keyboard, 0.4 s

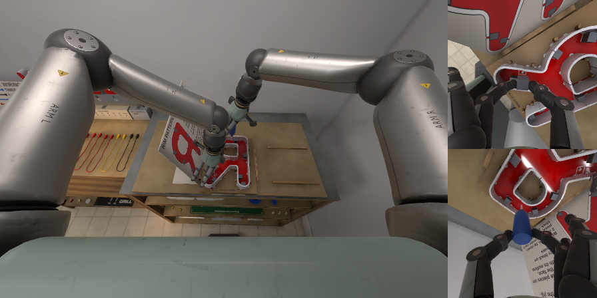R 40 516 497, -19 97 18, -72 -1 -69, 28, tips 0 -24 144, 23 77 145, 0 22 147, -23 78 145. L -51 608 327, -9 99 6, 60 1 80, 18, tips 0 19 145, 23 -101 131, 0 -16 147, -23 -98 134. Base. Head 0 55. Camera 728, 0 82 57, 100 0 0

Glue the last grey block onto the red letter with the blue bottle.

R> x15 L> d9 f20 s4 e1 x3
